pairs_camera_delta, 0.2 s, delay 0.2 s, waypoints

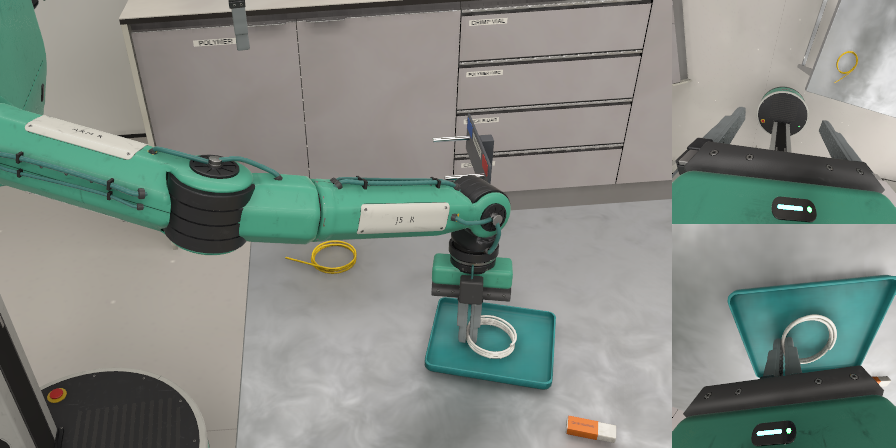R 197 163 1112, 2 90 44, 98 6 -17, 4. L -162 -333 1268, 5 80 59, 15 58 -80, 110. Camera 1698, -5 -81 -59

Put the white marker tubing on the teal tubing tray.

R: position x=+0 y=+1 z=+1 rotation rx=+0.1 ry=+0.3 rz=-0.1 grip=+24 | L: position x=+0 y=+0 z=+0 rotation rx=+0.0 ry=+0.1 rz=+0.0
